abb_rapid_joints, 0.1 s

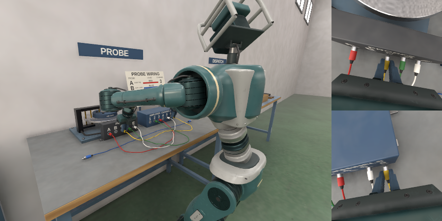R joints 82 45 -101 81 -111 54 -135, 608 -276 48, 42 0 -91, 1 -100 0, 14. L joints 81 35 -98 82 -116 61 -124, 606 186 51, 41 0 -91, 0 -100 0, 13. Torso joints 434. Base. Camera -268 647 436, 70 -67 -26, -69 -73 1
T_ROB_R: MoveAbsJ [82.4,45.1,-100.9,81.4,-111.2,54.2,-135.2], vmax, fine, tool0;
T_ROB_R: g_MoveTo 13.7;
T_ROB_L: MoveAbsJ [80.9,34.7,-97.6,81.7,-116.1,61.3,-124.1], vmax, fine, tool0;
T_ROB_L: g_MoveTo 13.5;
Set_torso [433.5];
Set_base [0.0,0.0,0.0];

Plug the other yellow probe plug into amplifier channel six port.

T_ROB_R: MoveAbsJ [82.0,43.1,-100.4,77.6,-109.9,53.6,-137.4], vmax, fine, tool0;
T_ROB_R: g_MoveTo 0.0;
T_ROB_L: MoveAbsJ [80.6,33.0,-97.3,77.9,-115.1,60.4,-126.3], vmax, fine, tool0;
T_ROB_L: g_MoveTo 6.7;
Set_base [-0.1,0.0,0.0];
